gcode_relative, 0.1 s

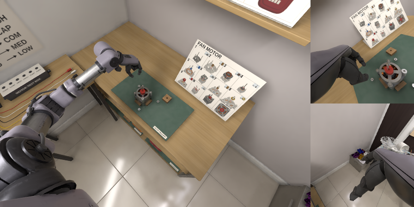R 403 -362 246, 31 13 -94, 38 -92 0, 96, tips 15 -12 123, 26 105 124, 5 106 125, -16 106 122, -40 102 103. L 505 480 186, -1 -12 -99, -98 19 -1, 13, tips 15 -27 124, 22 -66 125, 5 -43 74, -11 -40 66, -27 -38 59. Base. Head 43 63. Camera 206 43 833, 33 31 -89, 68 -73 0

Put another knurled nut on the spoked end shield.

T2 G91 G1 X3.9 Y6.7 Z-11.3 A-2.5 B0.8 C2.7 S12.6
